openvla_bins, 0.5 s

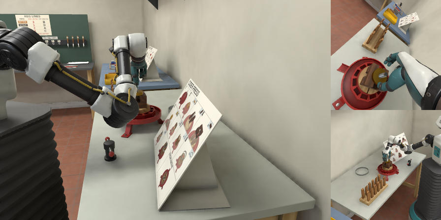R -138 -118 1108, 1 94 33, -14 -33 93, 63, tips 15 8 124, 24 86 125, 6 86 125, -10 41 65, -21 39 59. Base. Camera 454, 0 -94 -33

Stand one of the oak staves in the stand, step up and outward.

112 116 150 130 194 158 167 128 128 128 128 128 128 128 128 128 128 128 128 128 128 128 128 128 128
